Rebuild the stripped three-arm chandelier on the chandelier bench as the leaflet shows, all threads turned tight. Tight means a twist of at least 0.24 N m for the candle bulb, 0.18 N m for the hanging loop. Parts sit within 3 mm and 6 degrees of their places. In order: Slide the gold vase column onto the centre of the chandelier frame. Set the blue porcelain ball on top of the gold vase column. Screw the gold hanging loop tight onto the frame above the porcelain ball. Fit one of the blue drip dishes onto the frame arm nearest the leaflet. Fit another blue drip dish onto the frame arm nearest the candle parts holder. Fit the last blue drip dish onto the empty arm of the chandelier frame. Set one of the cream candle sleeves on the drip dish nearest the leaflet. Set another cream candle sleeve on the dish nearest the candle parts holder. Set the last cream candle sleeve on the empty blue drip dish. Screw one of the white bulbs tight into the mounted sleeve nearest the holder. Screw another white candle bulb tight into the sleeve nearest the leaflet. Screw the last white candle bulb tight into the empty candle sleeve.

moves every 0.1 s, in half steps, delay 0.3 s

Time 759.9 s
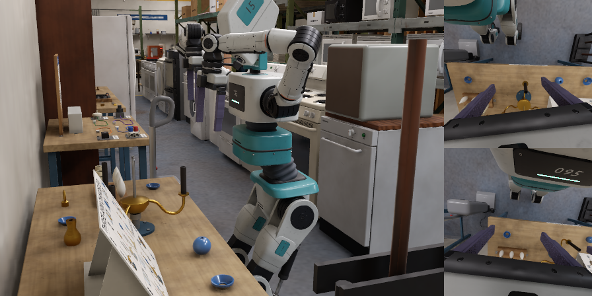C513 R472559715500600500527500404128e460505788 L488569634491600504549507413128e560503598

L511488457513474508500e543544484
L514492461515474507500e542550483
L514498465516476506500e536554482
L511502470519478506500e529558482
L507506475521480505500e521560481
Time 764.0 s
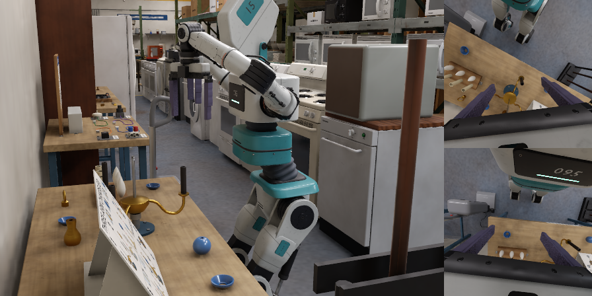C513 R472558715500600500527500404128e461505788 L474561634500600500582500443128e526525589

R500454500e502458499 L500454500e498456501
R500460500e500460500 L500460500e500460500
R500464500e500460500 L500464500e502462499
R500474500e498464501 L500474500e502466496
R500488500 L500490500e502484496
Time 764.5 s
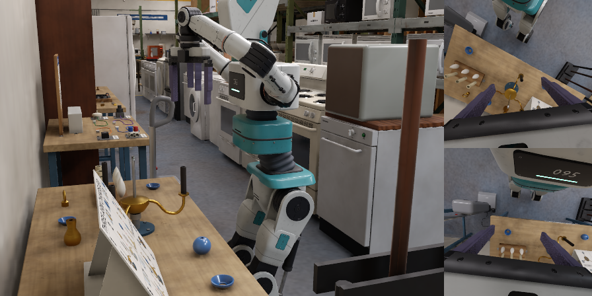C513 R472545715500600500527500404128e461494787 L474548634500600500582500443128e525513589

Le502496499
hold
hold
hold
hold
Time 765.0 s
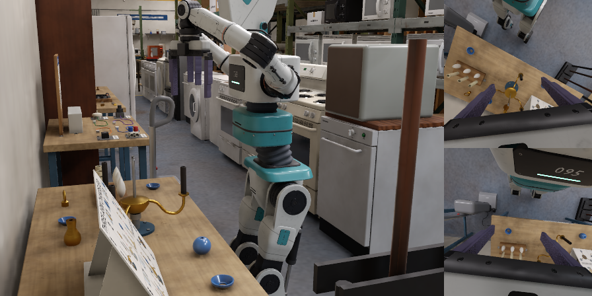C513 R472540715500600500527500404128e460487788 L474544634500600500582500443128e526507589

B500500505
B499500512
B498500520
B497500527
R502500499 B496500535
L502500499 B495500542
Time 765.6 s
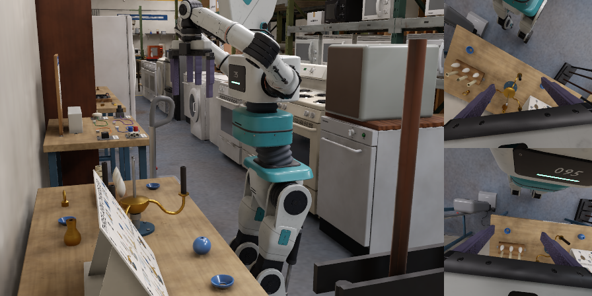C513 R472540713500600500529500404128e460487786 L476544632500600500583500445128e528507589

B495500548
B494500554
B494499560
B493499565
R500500500 B493500569
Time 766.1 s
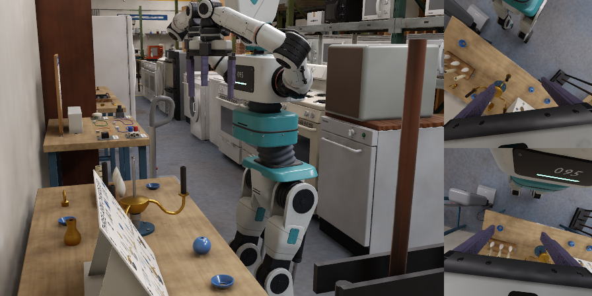C513 R476540702500600500544500410128e453487773 L493544623500600500591500458128e549507588

B492500573
L502500499 B492499577
B492499579
L501498502 B492499580
B491500581
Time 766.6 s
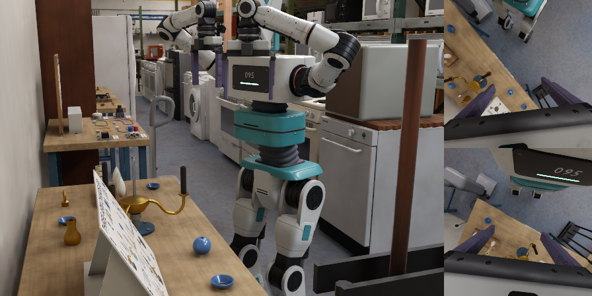C513 R487540685500600500566500425128e445487748 L524544613500600500599500484128e586507594

B491500581
B492499580
R500500500 B492499579
B492499577
B492500573
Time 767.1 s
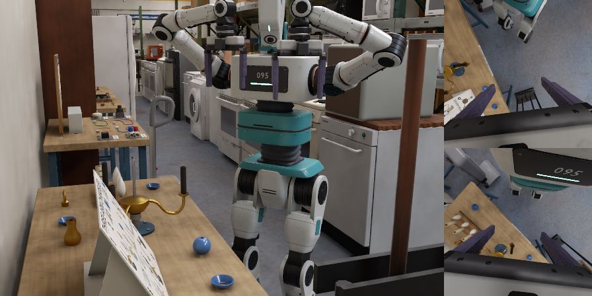C513 R504540669500600500586500449128e445487717 L562544613500600500599500515128e627507613

B492500570
B493500566
B494499561
B494499555
B495500549
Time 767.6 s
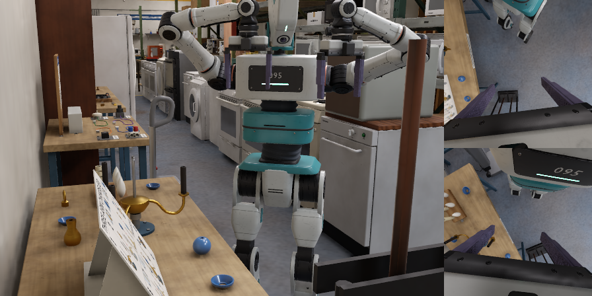C513 R524540661500600500597500476128e454487689 L595544623500600500590500543128e657507642

B496500542
R500500500 L499500498 B496500535
B497500528
B498500521
B499500514
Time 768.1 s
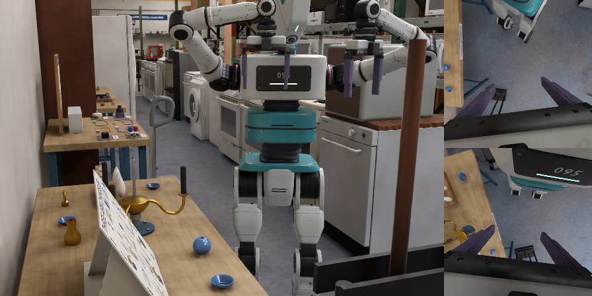C513 R538540658500600500600500495128e464487671 L615544635500600500581500559128e673507667

R497500500 L499500498
B503500496
B508500486
B515500476
L498502497 B522499466
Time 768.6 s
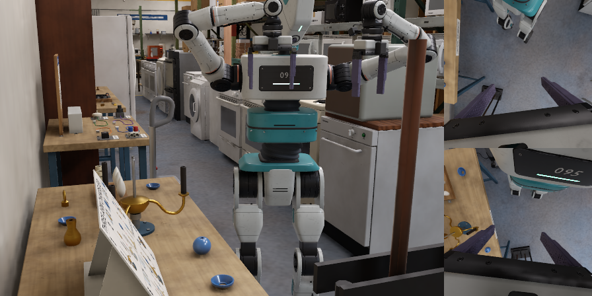C513 R542540658500600500600500500128e469487666 L620544639500600500577500564128e677507676

L498502497 B528499456
B533498448
B537498441
L499500498 B541498435
B544497429
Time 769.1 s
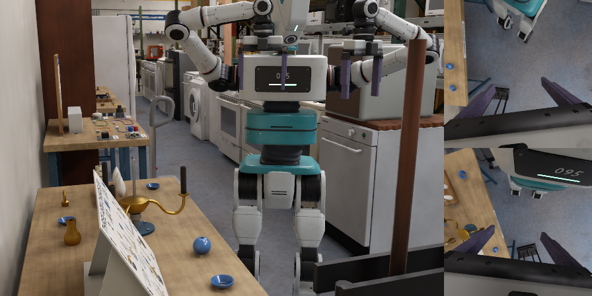C513 R532540649500600500599500488128e461487667 L607544620500600500585500553128e670507655

R497500500 B547496425
L497500500 B548496423
B548497423
L498500501 B548497423
B547497425
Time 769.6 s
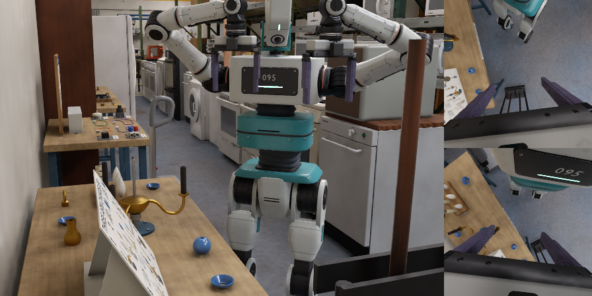C513 R508540636500600500592500462128e445487671 L572544587500600500596500529128e643507605

B545497429
B542497434
B538498439
B533498446
R503500500 B528499454
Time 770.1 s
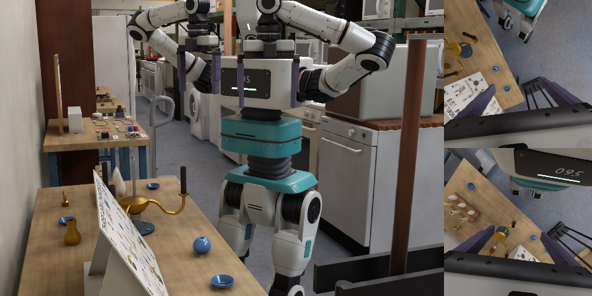C513 R478540628500600500578500437128e428487680 L526544564500600500600500500128e599507560

L503498500 B523499464
B517500473
B510500483
L506500501 B504500493
R503498500
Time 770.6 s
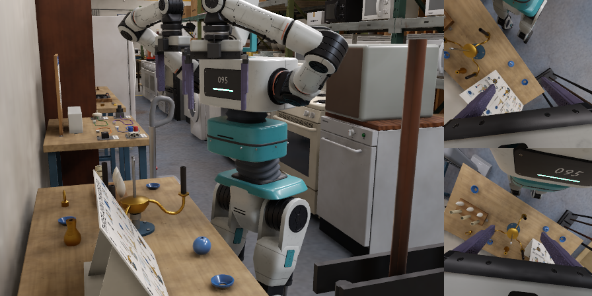C513 R460540628500600500565500424128e419487689 L495544556501600500598499482128e563507538

hold
hold
L497500500
hold
hold
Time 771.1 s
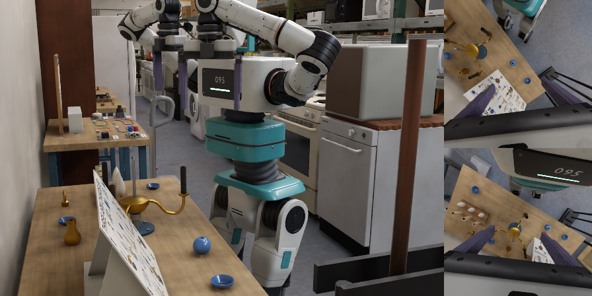C513 R458540629500600500564500423128e418487691 L493544556500600500598500480128e558507535

hold
R485520489498500501460
R464542477500502503460
R445564463498504504460
R433580454495504503500e476538490
R425588450493504505460
